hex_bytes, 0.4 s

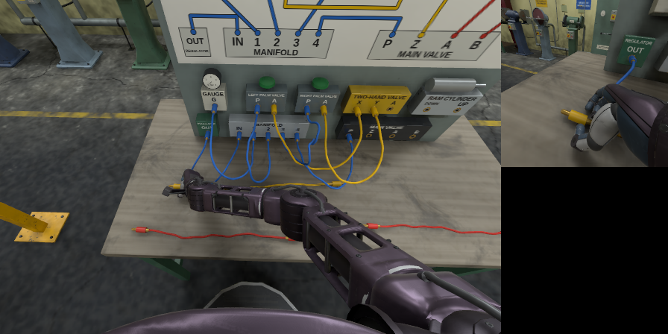R -231 643 356, -57 82 4, 4 -2 100, 17, tips 14 19 90, 14 60 92, 5 36 63, -8 34 55, -18 33 50. Base. Head 2 56. Camera 1445, 0 83 56, 100 0 0

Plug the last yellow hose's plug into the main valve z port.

805809808800800800E1D80C8477FA80B7C08018008008008007F47FE800800800800800800800800
